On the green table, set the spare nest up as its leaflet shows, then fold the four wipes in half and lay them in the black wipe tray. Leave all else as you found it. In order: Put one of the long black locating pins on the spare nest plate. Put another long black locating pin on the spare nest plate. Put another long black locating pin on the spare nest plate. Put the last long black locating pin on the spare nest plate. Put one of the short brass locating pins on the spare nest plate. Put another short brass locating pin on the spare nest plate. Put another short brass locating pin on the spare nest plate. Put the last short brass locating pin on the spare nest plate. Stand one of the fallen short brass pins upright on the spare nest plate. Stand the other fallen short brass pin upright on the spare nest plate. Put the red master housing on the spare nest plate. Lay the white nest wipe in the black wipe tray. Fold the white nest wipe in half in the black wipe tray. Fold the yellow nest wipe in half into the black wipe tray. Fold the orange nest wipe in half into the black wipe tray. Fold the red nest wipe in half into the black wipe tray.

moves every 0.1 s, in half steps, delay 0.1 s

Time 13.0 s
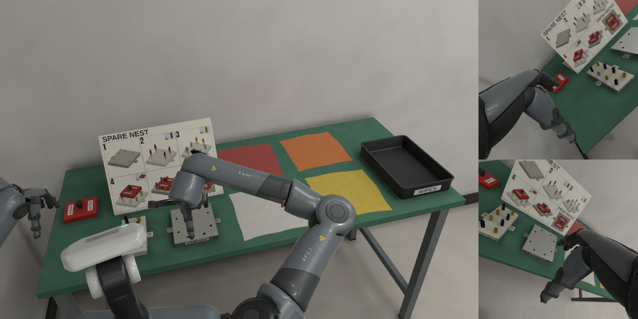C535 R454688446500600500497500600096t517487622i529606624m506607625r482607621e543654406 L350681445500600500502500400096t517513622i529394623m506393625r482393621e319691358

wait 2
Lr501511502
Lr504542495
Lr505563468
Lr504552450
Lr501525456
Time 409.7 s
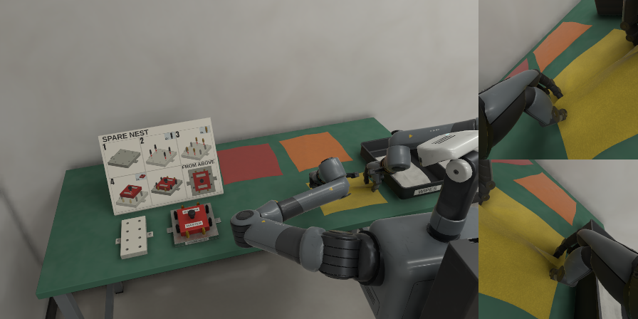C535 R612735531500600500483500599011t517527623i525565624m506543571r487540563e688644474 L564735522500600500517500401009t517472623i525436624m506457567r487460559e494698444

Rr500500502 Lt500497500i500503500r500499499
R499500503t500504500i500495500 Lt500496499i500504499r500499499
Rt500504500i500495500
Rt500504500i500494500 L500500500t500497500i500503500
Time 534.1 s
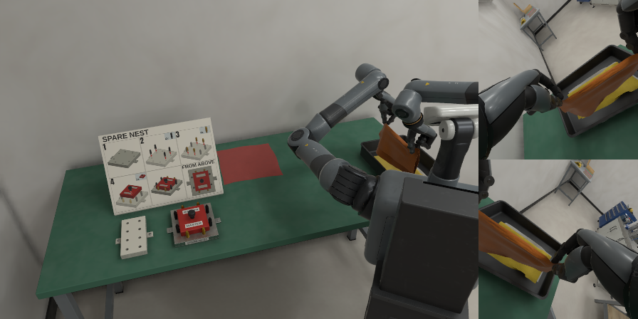C535 R644695529493600498597507524000t515537622i524550623m506545564r486543556e688623468 L632691576494600498403493477000t516447621i525436624m506454564r486457556e545684530

R500522500 L500520500
R500522500 L500522500
R499520498 L500520500
R499518498 L500518500
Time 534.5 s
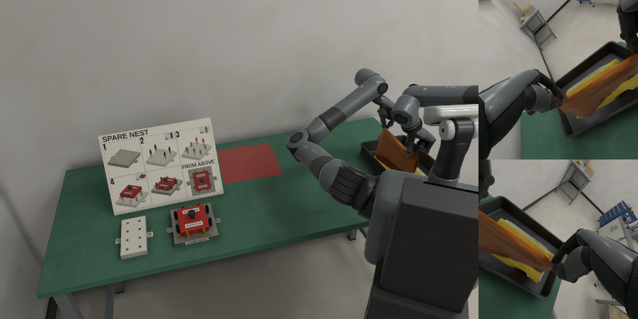C535 R644699529493600498597507523000t515537622i524550623m506545564r486543556e688624469 L632695576494600498403493477000t516447621i525436624m506454564r486457556e544686530

R500516500 L499516498
R500514500 L499514498
R502512499 L500512500
R502508499 L502510499
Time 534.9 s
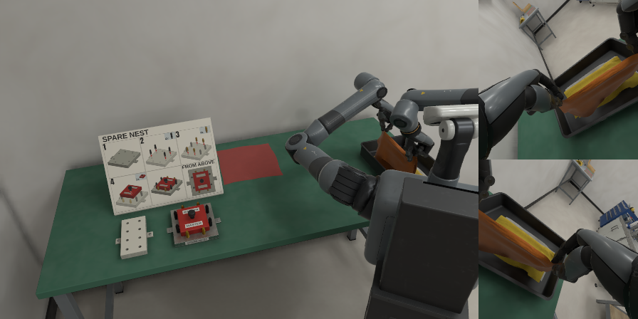C535 R644703529493600498597507524000t515537622i524550623m506545564r486543556e688626471 L632699576494600498403493477000t516447621i525436624m506454564r486457556e543688529

R500506500 L502506499
hold
L498502501
R500500500
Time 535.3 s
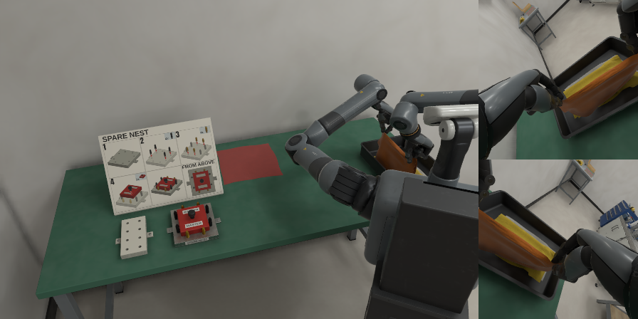C535 R644705529493600498597507524000t515537622i524550623m506545564r486543556e688626471 L632700576494600498403493477000t516447621i525436624m506454564r486457556e543688529

L500500500
hold
hold
hold
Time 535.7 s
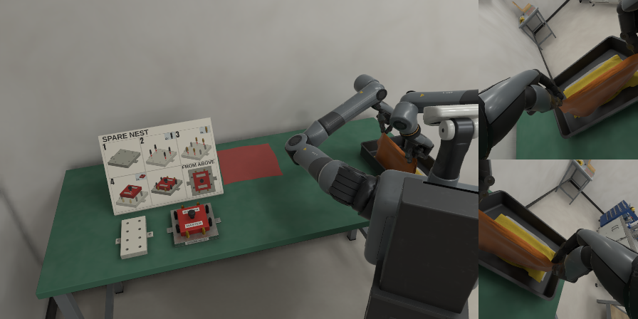C535 R644705529493600498597507524000t515537622i524550623m506545564r486543556e688626471 L632701576494600498403493477000t516447621i525436624m506454564r486457556e543688529

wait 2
L500498500
R499498498
R499496498 L499496498
R497494499 L497494499
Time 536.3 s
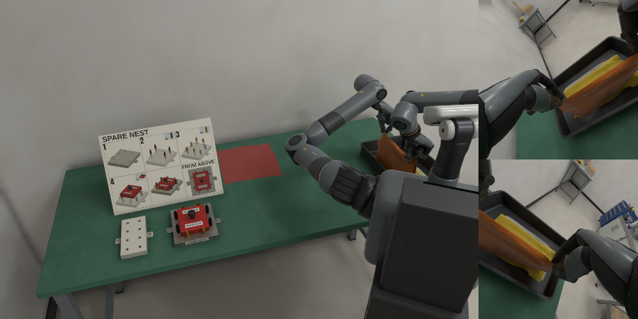C535 R644704528493600498597507524000t515537622i524550623m506545564r486543556e688626471 L632700576494600498403493477000t516447621i525436624m506454564r486457556e543688529

R497492499 L496492500
R495490498 L495490498
R495492498 L495492498
R492496497 L492494497
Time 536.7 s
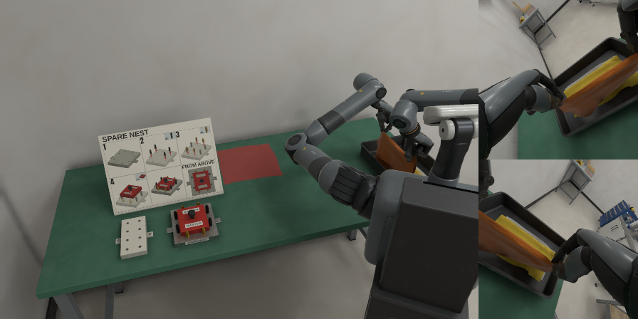C535 R643703528493600498597507524000t515537622i524550623m506545564r486543556e688625471 L631699576494600498403493477000t516447621i525436624m506454564r486457556e543687529

R490500498 L492498497
R490502498 L490502498
R493504499 L493506499
R497508499 L497508499
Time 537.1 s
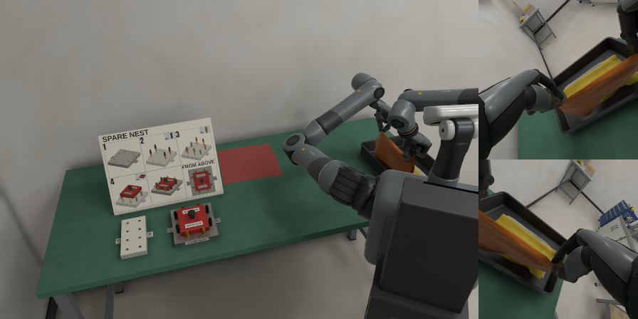C535 R641703528493600498597507524000t515537622i524550623m506545564r486543556e687625471 L629699576494600498403493477000t516447621i525436624m506454564r486457556e541687528

R502510499 L502510499
R504512500 L504510500
R507510501 L507510501
R507508501 L507510501
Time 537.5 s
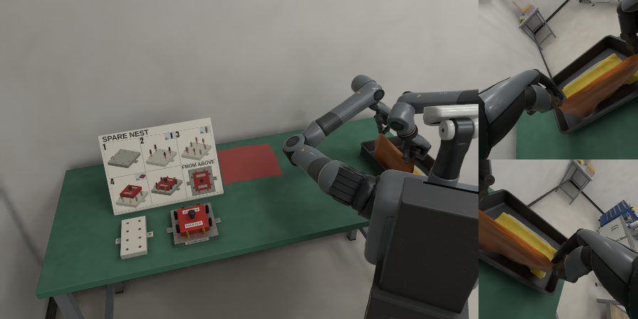C535 R642705528493600498597507524000t515537622i524550623m506545564r486543556e687626472 L629701576494600498403493477000t516447621i525436624m506454564r486457556e541688528

R510506502 L510508502
R512506502 L512506502
R512506502 L512504502
R512506502e501496497 L512504502
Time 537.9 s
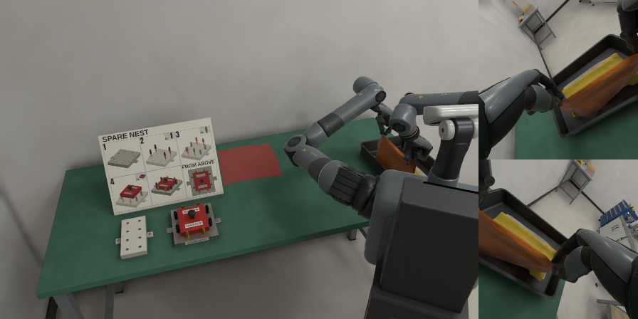C535 R644707528493600498597507524000t515537622i524550623m506545564r486543556e688627472 L631703576494600498403493477000t516447621i525436624m506454564r486457556e542689529

R512506503 L512506503
R512504502 L510506504
R512506502 L512504502
R512506503 L512504502
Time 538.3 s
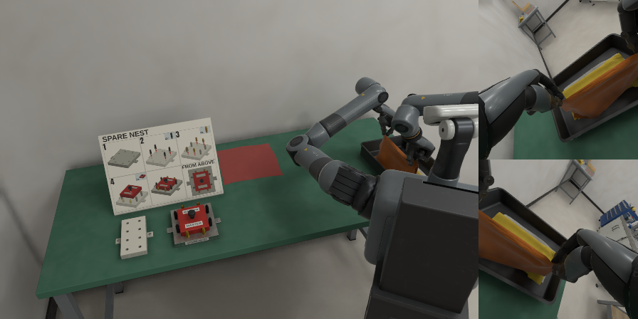C535 R646708529493600498597507524000t515537622i524550623m506545564r486543556e689626471 L634704577494600498403493477000t516447621i525436624m506454564r486457556e545690529

R512504503 L512504503
R512504502 L512504503
R510504502 L510504502
R507504501 L507504501
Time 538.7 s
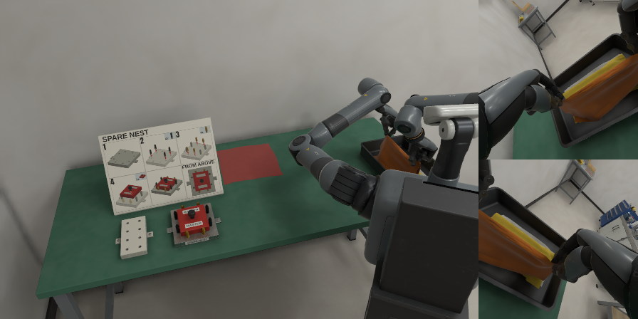C535 R649709530493600498597507524000t515537622i524550623m506545564r486543556e690627471 L637705577494600498403493477000t516447621i525436624m506454564r486457556e546690530

L502502499
R497502497 L497502497
R490502498 L490502498
R488502497 L488502497
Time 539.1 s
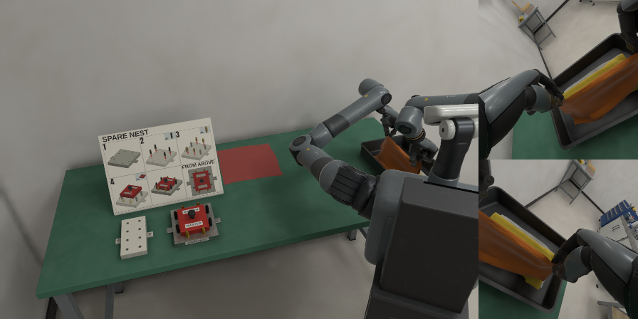C535 R649710530493600498597507524000t515537622i524550623m506545564r486543556e691627471 L637706577494600498403493477000t516447621i525436624m506454564r486457556e547690530

R488500497 L488502497
R488500497 L488500497
R488500497 L488498497
R488500497 L488500497
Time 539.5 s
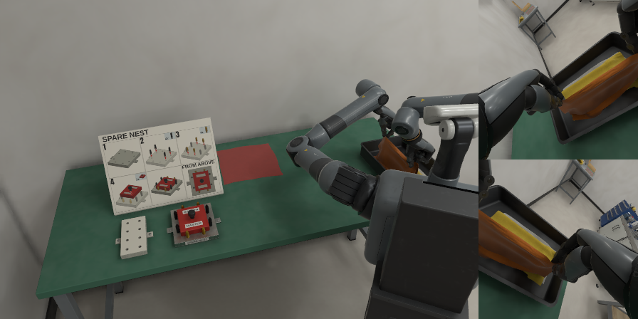C535 R646710529493600498597507524000t515537622i524550623m506545564r486543556e689627472 L634706577494600498403493477000t516447621i525436624m506454564r486457556e544690529

R488500497 L488500497
R488500497 L488500497
R488498498 L490500498
R490498498 L490498498
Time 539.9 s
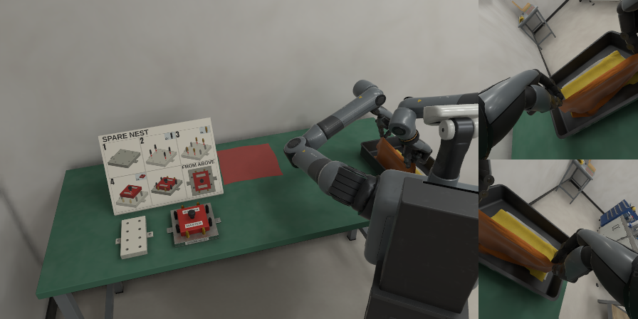C535 R643710528493600498597507524000t515537622i524550623m506545564r486543556e687627473 L631706576494600498403493477000t516447621i525436624m506454564r486457556e541691528

R492500497 L492498497
R495500498 L493500499
R496500500
R497500499 L497500499
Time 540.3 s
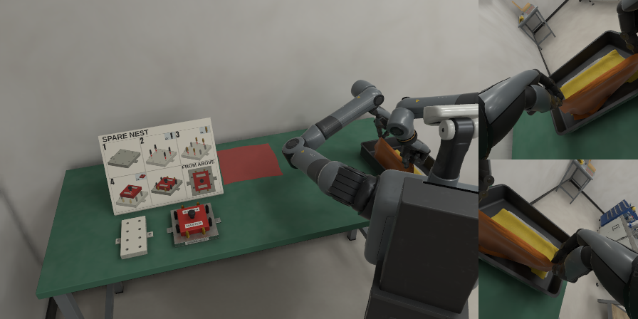C535 R642710528493600498597507524000t515537622i524550623m506545564r486543556e686627473 L629706576494600498403493477000t516447621i525436624m506454564r486457556e540691527

hold
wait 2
R500498500
hold
R500494500
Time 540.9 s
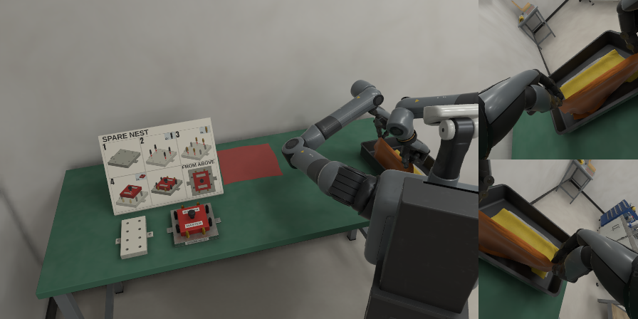C535 R642710528493600498597507524000t515537622i524550623m506545564r486543556e686627473 L629706576494600498403493477000t516447621i525436624m506454564r486457556e540691527

R499492498
R497490499
R497488499 L500498500
R497488499
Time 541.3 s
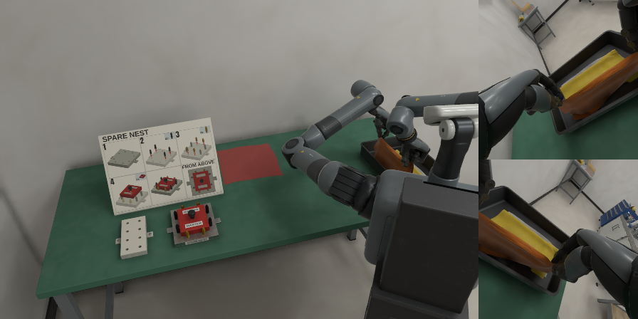C535 R641708528493600498597507524000t515537622i524550623m506545564r486543556e686627473 L629706576494600498403493477000t516447621i525436624m506454564r486457556e540691527

R499486498 L502498499
R500486500
R498486501
R493486499 L500498500
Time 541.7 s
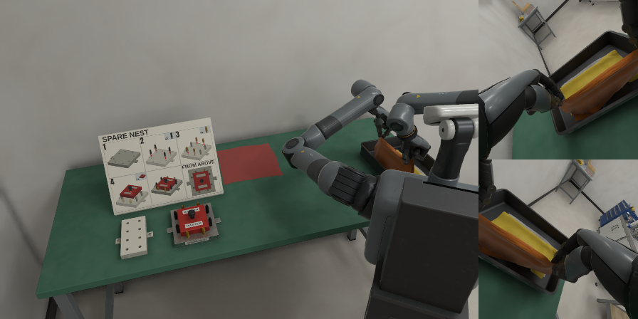C535 R641705528493600498597507524000t515537622i524550623m506545564r486543556e686626472 L629705576494600498403493477000t516447621i525436624m506454564r486457556e540690527

R490486498
R490488498 L497498499
R490488498 L497498497
R488488498 L499496498
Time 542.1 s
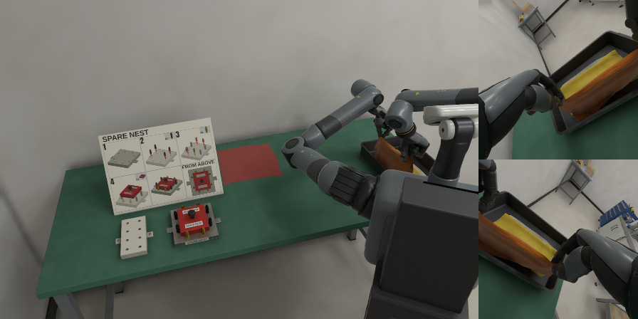C535 R639702527493600498597507524000t515537622i524550623m506545564r486543556e685625472 L629705575494600498403493477000t516447621i525436624m506454564r486457556e540690527

R488490498 L499496498
R488498498
R490504498
R497508499
